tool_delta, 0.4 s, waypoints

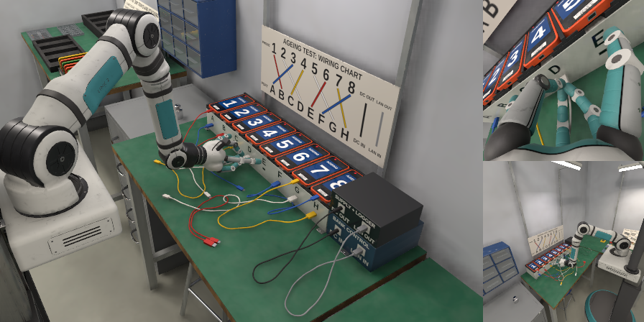R -12 810 1209, 79 36 49, -30 93 -19, 0, tips 0 -7 144, 90 -29 144, 5 5 145, -6 5 145, -91 -29 145. Base. Camera 861, -1 57 82, 100 1 0

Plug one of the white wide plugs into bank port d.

R501500496493500500516t500490503i522493484m505508502r496509502l478492485 B500500500
